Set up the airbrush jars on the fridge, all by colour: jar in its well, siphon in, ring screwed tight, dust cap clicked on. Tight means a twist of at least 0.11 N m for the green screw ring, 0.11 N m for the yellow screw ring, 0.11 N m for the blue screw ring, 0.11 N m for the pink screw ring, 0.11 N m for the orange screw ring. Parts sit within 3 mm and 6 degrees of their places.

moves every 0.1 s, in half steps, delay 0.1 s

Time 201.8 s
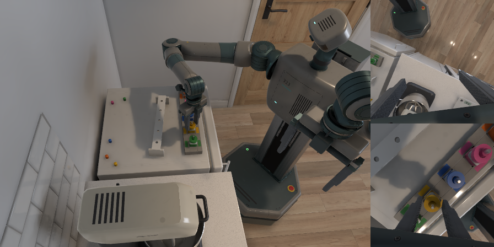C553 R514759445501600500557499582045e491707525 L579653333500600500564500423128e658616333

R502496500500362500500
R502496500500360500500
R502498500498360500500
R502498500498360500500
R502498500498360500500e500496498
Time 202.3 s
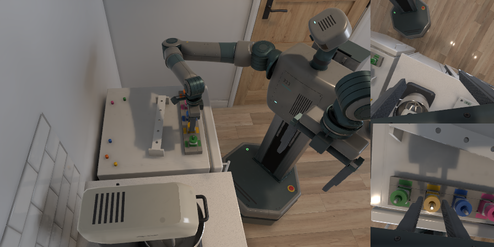C553 R514758445501600500469500595045e490707525 L579653333500600500564500423128e658615333

R502498500500358502500
R502498500500358502500
R502498500500358500500
R502498500500360500500
R502498502500360500500e500498500
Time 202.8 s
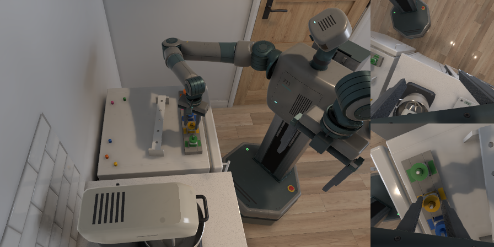C553 R514758445500600501402500521045e490707525 L579653333500600500564500423128e658615333

R502498502500360500500
R502498502500360500500
R502498500500360500500
R502498500500360500500e500498498
R502498500500358500500
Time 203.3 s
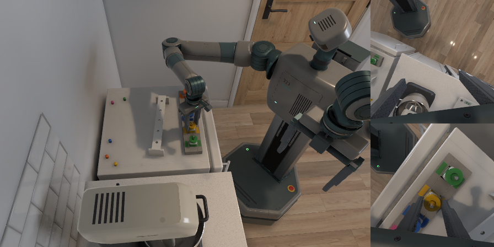C553 R514758445499600500440500420045e490707525 L579653333500600500564500423128e658616333

R502498500500358500500
R502498500500374500487
R502498500500448500500
R502498500500532500500e498494500
R502498502500594500500
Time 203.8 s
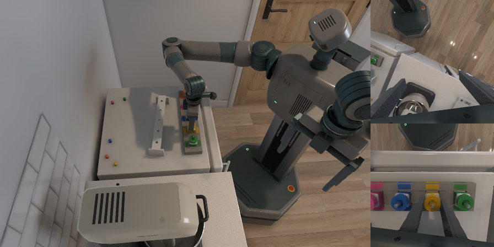C553 R514758445500600499487499401038e490706525 L579653333500600500564500423128e658616333

R502498502500620500500
R502498502500626500500
R502500502500628500500
R502500500500628500500
R502500500500628500500
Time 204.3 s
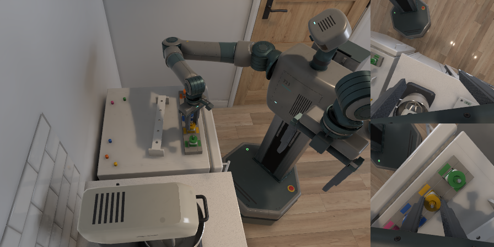C553 R514759445500600500414500449038e490706525 L579653333500600500564500423128e658616333

R502500500500628500500
R502500500500628500500e500498494
R502500500500628500500
R502500500500628500500
R500500500500628500500
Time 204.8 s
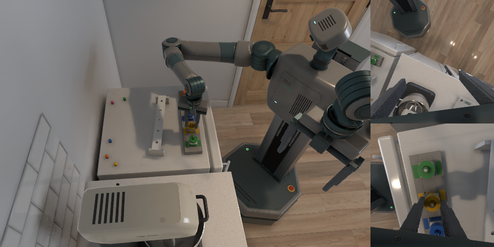C553 R514759445500600500408500540038e490707525 L579653333500600500564500423128e658615333

R500500500500628502500
R500500500500628502500e498498500
R500500502500630502500
R500500502500630500500
R500500502500628500500
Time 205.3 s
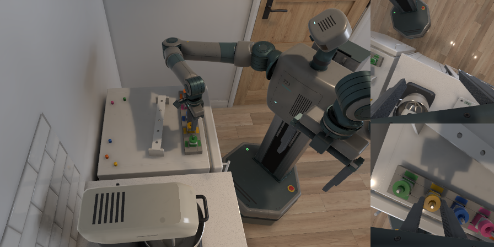C553 R514759445501600500489500599038e490707525 L579653333500600500564500423128e658616333

R502500502502628500500
R502500502502628500500
R502500502502628500500
R502500502500622500500
R502500502500586502500
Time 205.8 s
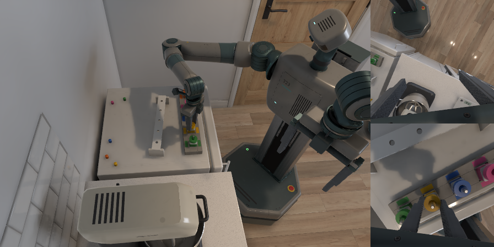C553 R514759445501600500572500569038e491708525 L579653333500600500564500423128e658616333

R502500502500546502500
Re498492498
hold
hold
hold
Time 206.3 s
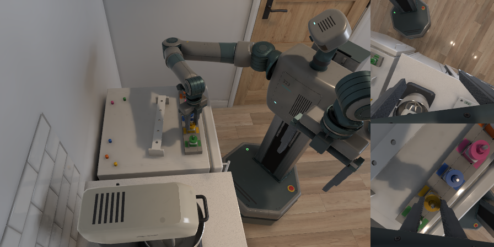C553 R514759445500600500580500560038e490707525 L579653333500600500564500423128e658616333

hold
R502500502502454500510
R502500502502408500508
R502498500500372500500
R502498500500362500500
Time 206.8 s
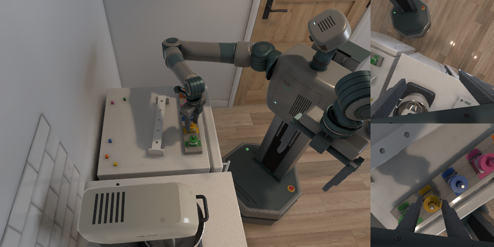C553 R514759445500600500549499587046e490707525 L579653333500600500564500423128e658616333

R502496500500360500500
R502498500500360500500e500498496
R502498500500360500500
R502498500498360500500
R502498500498358500500
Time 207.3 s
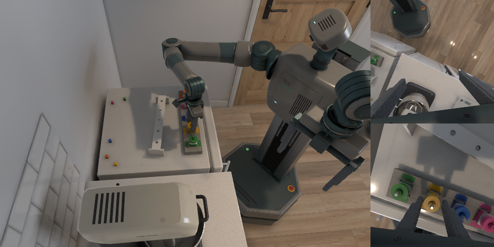C553 R514759445500600501450499587046e490707525 L579653333500600500564500423128e658615333

R502498500500358500500
R502498500500360500500e498496498
R502498500500360500500
R502498500500360500500
R502496500500360500500
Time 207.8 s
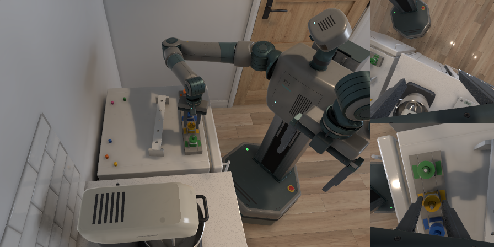C553 R514759445500600500400500491046e490707525 L579653333500600500564500423128e658616333

R502498500500360500500
R502498500500358500500e500498500
R502498500500358500500
R502498502500360500500
R502498502500360500500
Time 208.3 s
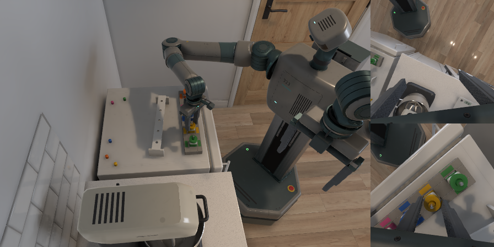C553 R514759445500600500457500410046e490706525 L579653333500600500564500423128e658615333

R502498502500374500484
R502498500500450500500e498494502
R502498500500538500500
R502498500500604500500
R502500502500630500500
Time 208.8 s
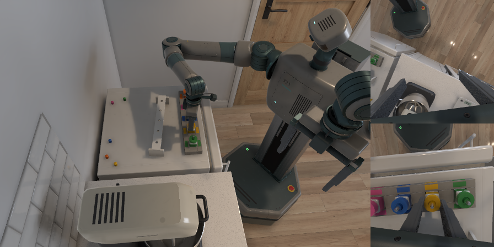C553 R514759445500600500459500409037e490706525 L579653333500600500564500423128e658616333

R502500502500638500500
R502500500500638500504
R502500500500638500500
R502500500500638500500e500500494
R500500502500640500500
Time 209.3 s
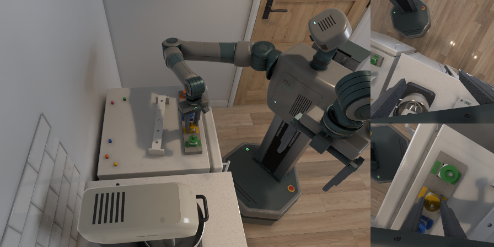C553 R514759445500600500401500487037e490707525 L579653333500600500564500423128e658616333

R500500502500640502500
R500500502500640502500
R500500502502638502500
R500500502502638502500e498500496
R500500500502638502500
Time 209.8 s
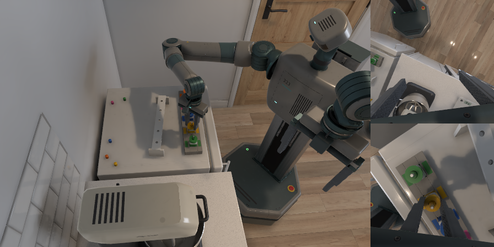C553 R514759445501600500430500571037e491707525 L579653333500600500564500423128e658616333

R502500502500638502500
R502500502500634502500
R502500502500616500500
R500500502502594500500
R500500502502578500500e498494496
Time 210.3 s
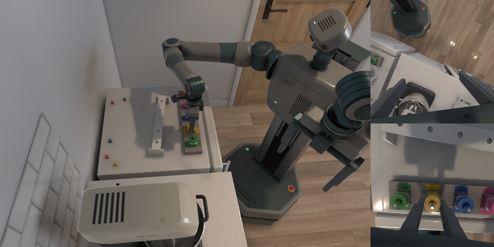C553 R514759445500600499513501599037e491708525 L579653333500600500564500423128e658616333

R502500502502572500500
R502498502502570500500
R502498502500566500500
R502498502500546500500
R502498502500526500500
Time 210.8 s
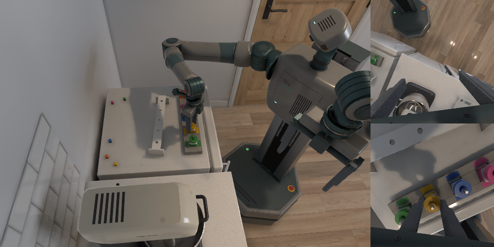C553 R514759445500600500558500581038e491707525 L579653333500600500564500423128e658616333

hold
hold
hold
R502498502502500500510
hold
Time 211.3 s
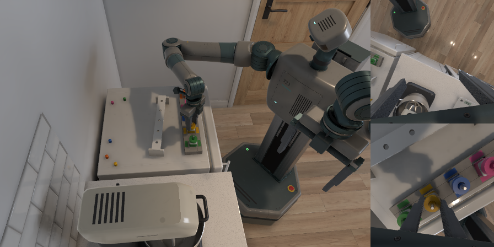C553 R514759445501600500560500580048e491707525 L579653333500600500564500423128e658616333

hold
hold
R502496500
R502484500500494500500
R502470500500486500500
R500448500498468500500
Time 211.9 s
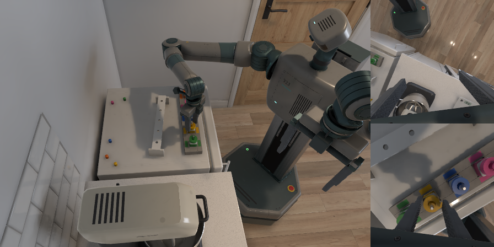C553 R514758445501600501559499581048e490706525 L579653333500600500564500423128e658616333

R496436504500452500500e494456500
R472440514500430500500e500448516
R446454527500414500500e507460538
R421472537500406500500e513482552
R407486546500402500484e517496556
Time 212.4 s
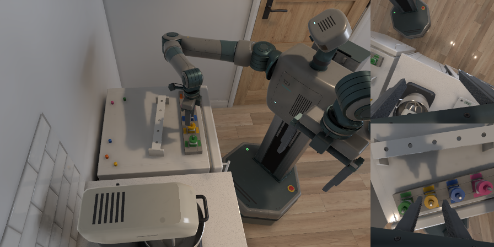C553 R506747449501600500511499599048e491698530 L579653333500600500564500423128e658616333

R399494548500400502500e519498558
R397500548498400502500 Le494500500
R397504548500400502500
R397508548500400502500e513500534
R395506548500400502500
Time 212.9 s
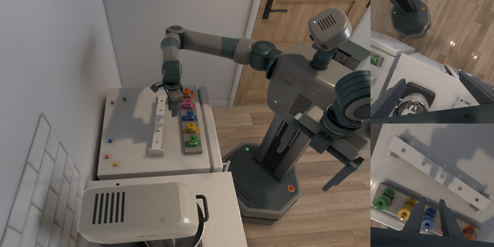C553 R487747458501600500448500585032e495699540 L579653333500600500564500423128e658616333

R395508548500400502500
R397510548500400502500
R397512548500400502500
R395514548498398502500
R395516548498398502500
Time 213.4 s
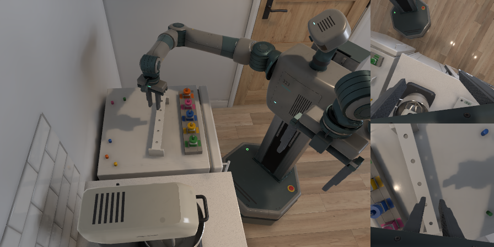C553 R464750468501600500404501528032e497699545 L579653333500600500564500423128e658616333

R395516548500398502500
R397518546500398504500
R399518546500400504500
R399520546500400502500e488500472
R399522546500400502500e485496464
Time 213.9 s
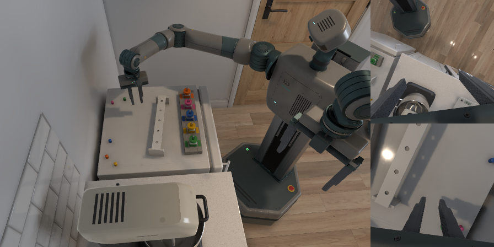C553 R441754479501600499410500456032e496699542 L578653333500600500564500423128e658616333

R399524544500400504500
R401526544500402504500
R401528542500406504500
R405532540502414504500
R413536536502424504500
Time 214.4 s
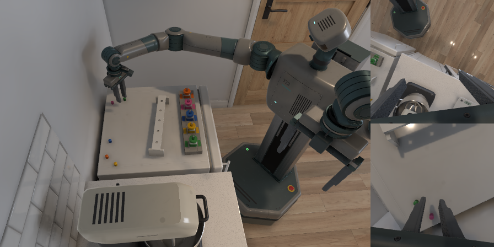C553 R418760490501600499467499406032e492699532 L578653333500600500564500423128e659616333

R429536531502438504500
R454530521502454504500
R476522512502470504500
hold
hold
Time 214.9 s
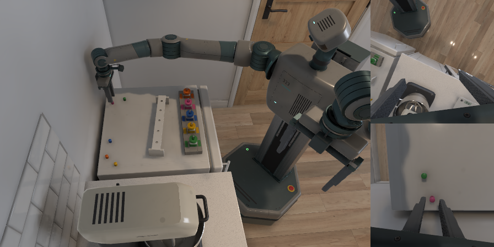C553 R408767494500600500499500400032e489700521 L578653333500600500564500423128e659616333

hold
R502498498500500500500
hold
hold
hold
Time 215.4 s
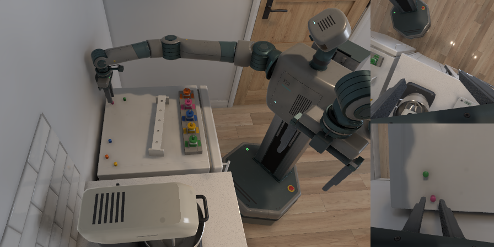C553 R407767494500600500499500400032e489700521 L578653333500600500564500423128e659616333

hold
hold
R506496500
R506496498
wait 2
R504496500
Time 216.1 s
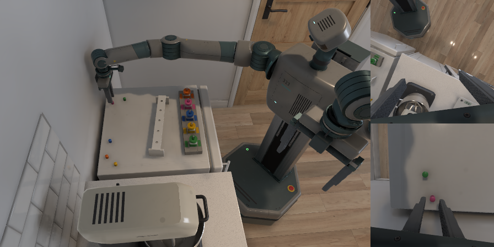C553 R408767494500600500499500400032e489700521 L579653333500600500564500423128e659616333

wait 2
R504504500
R506512500
R506524500
R506532500
R504530498
R504522498
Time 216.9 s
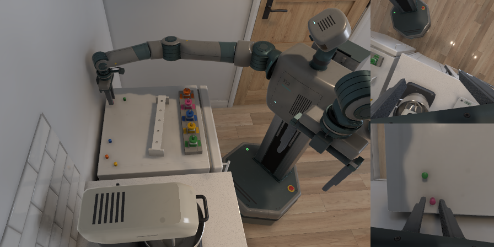C553 R408772494500600500499500400032e489703521 L578653333500600500564500423128e659616333

hold
hold
hold
R504496500500500500475
hold
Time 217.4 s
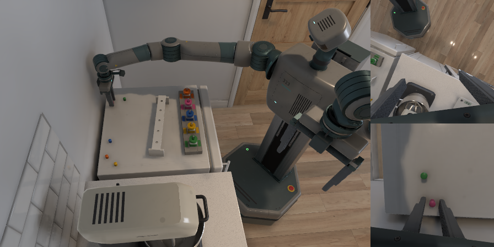C553 R408774494500600500499500400014e489704521 L579653333500600500564500423128e659616333

hold
hold
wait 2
R508482500
R516468498
R540452497
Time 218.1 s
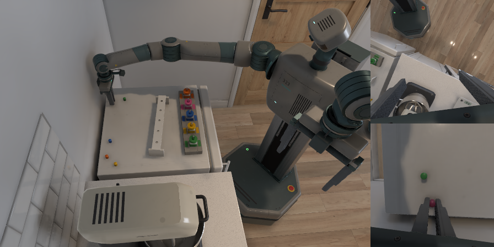C553 R409771494500600500499500400014e489703523 L578653333500600500564500423128e659616333

R568444493
R598440494498498500500
R620442490
R632446490498496498500
R638450488
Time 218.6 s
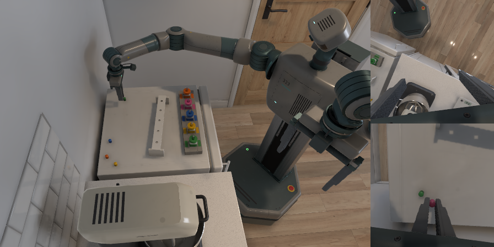C553 R427761492498600500500500400014e496700544 L579653334500600500564500423128e659616333

R640454486500496496500
R640456486500496496500
R642458486500496496500
R642462488500496496500
R642464488500494496500
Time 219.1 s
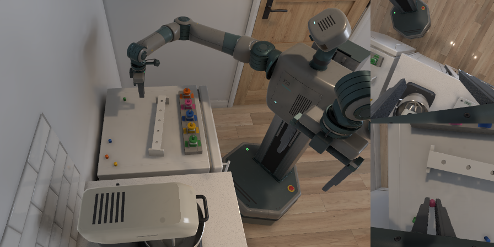C553 R456752489499600500503500400014e505696559 L579653333500600500564500423128e658616333

R642466486
R642468486500496498500
R644472486500496498500
R644476487498496498500
R644480488498496496500
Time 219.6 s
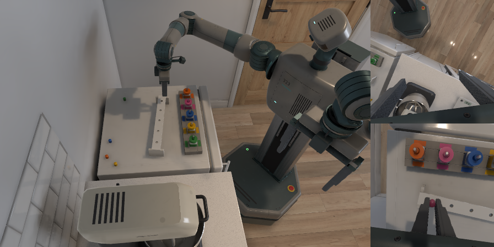C553 R489746486498600500507500400014e510694567 L579653333500600500564500423128e658616333

R636488488500496496500
R624496488500496496500
R594506492
R564514493
R534514497500498498500
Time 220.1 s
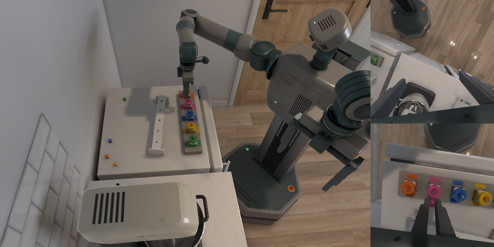C553 R510746484500600500509500400014e511694568 L579653333500600500564500423128e658616333

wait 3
R504498500
hold
hold
R502500500
hold
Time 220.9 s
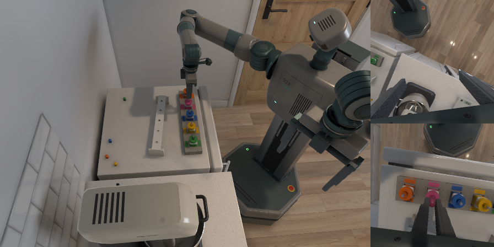C553 R511747484500600500509500400014e511694568 L579653333500600500564500423128e658616333

hold
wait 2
R502500500
R502502500
R502506500
R504508500
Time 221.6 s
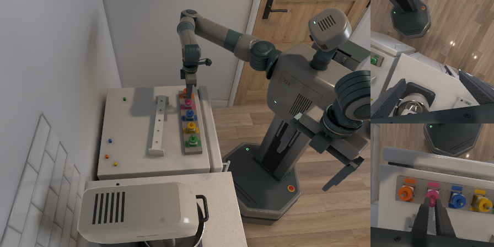C553 R510748484500600500509500400014e511694568 L579653333500600500564500423128e658616333

R504512500
R504512500
R502512500
R502512500
R502512500
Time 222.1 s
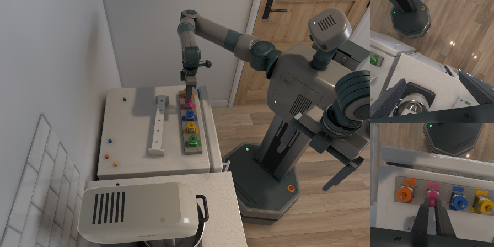C553 R511751484500600500509500400014e512694568 L579653333500600500564500423128e658616333

R502512500
R502512500
R502512500
R504512500
hold
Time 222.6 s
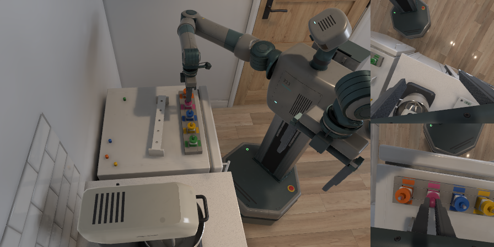C553 R510753484500600500509500400014e512695569 L579653333500600500564500423128e658616333

hold
hold
R502504500
R502500500500500500514
R504498500
hold
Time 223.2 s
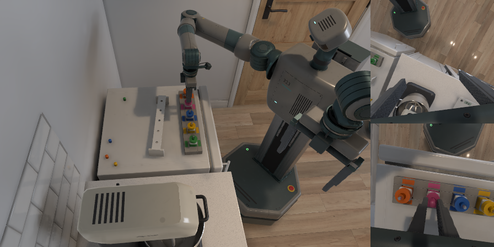C553 R510754484500600500509500400028e512695569 L578653333500600500564500423128e658616333

hold
R502494500
R502484500
R498470500
R486458502
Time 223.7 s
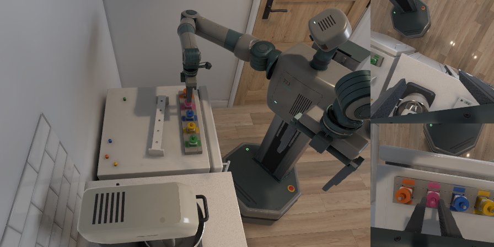C553 R510751484500600500509500400028e512695568 L579653333500600500564500423128e658616333

R468454505
R436464513
R406478518
R384494522
R374504524500500500504e494500496
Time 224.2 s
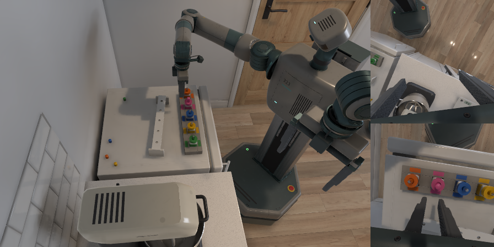C553 R493745487500600499509499400029e512694569 L579653333500600500564500423128e658616333

R372512524e488502490
R372516524e484504484
R374520524e480508476
R374524524e476508472
R374526524
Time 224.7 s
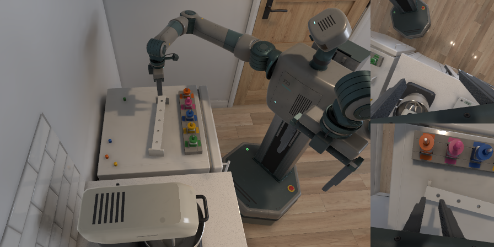C553 R466750492501600499509499400032e509695565 L579653333500600500564500423128e658616333

R374528524
R374532524
R376536524
R378540522
R382544522
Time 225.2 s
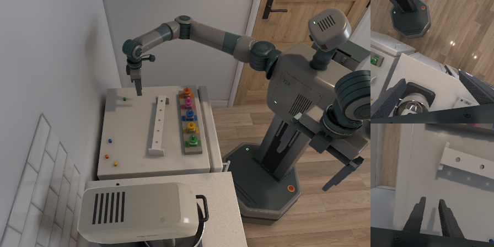C553 R439757498502600499509499400032e503697556 L578653333500600500564500423128e658616333

R394546520
R412548516
R440542511
R466532505
R486518502
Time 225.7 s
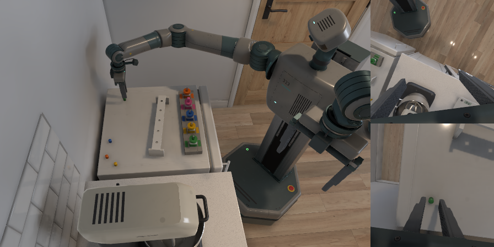C553 R424766501501600499509499400032e497701545 L578653333500600500564500423128e659616333

hold
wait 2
R502498500
hold
R504502500
R504508500
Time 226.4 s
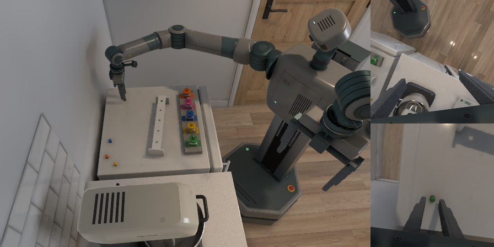C553 R423767501500600500509500400032e497702544 L579653333500600500564500423128e659616333

R504518500
R504530500
R504532498
R504526498
R504516498
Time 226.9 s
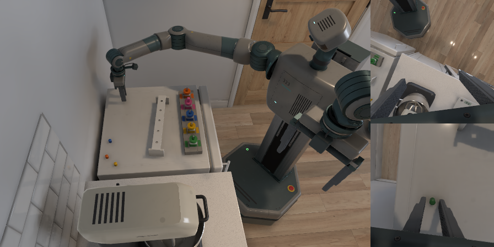C553 R423773501500600500509500400032e497703544 L578653333500600500564500423128e659616333

R504506500
hold
hold
R502498500500500500475
hold
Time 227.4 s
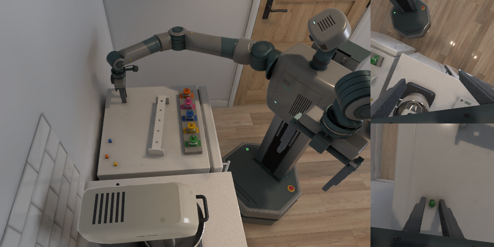C553 R423774501500600500509500400021e497704544 L579653333500600500564500423128e659616333

hold
hold
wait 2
R504484498
R510470494
R530452477
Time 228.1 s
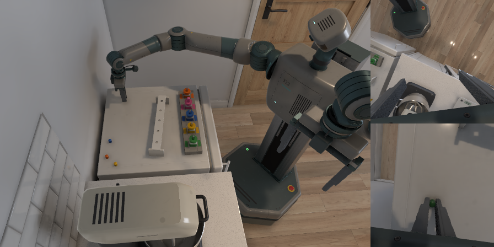C553 R424773500500600500509500400014e497703544 L578653333500600500564500423128e659616333

R557444459
R579442439
R593446430
R599452422
R603456420
